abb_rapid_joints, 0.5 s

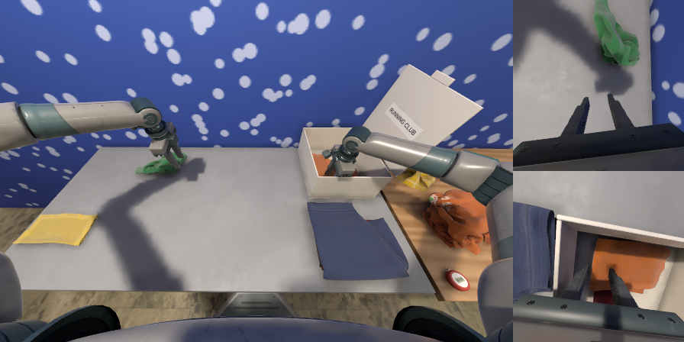R joints 70 52 -85 99 70 -76 139, 629 -337 71, 14 0 -99, 99 0 14, 48. L joints 97 51 -110 100 84 -68 -40, 652 336 161, 17 0 -99, 98 -1 17, 44. Torso joints 749. Base. Head 0 49. Camera 134 0 691, 66 0 -75, 0 -100 0
T_ROB_R: MoveAbsJ [70.3,52.4,-85.4,99.3,69.9,-75.6,138.8], vmax, fine, tool0;
T_ROB_R: g_MoveTo 48.4;
T_ROB_L: MoveAbsJ [96.9,51.4,-110.3,100.2,83.6,-67.8,-40.2], vmax, fine, tool0;
T_ROB_L: g_MoveTo 44.1;
Set_torso [748.6];
Set_base [0.0,0.0,0.0];
Set_head [0.1,48.7];

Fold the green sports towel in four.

T_ROB_R: MoveAbsJ [73.8,52.3,-83.6,99.3,74.9,-81.3,137.3], vmax, fine, tool0;
Set_head [0.1,48.6];
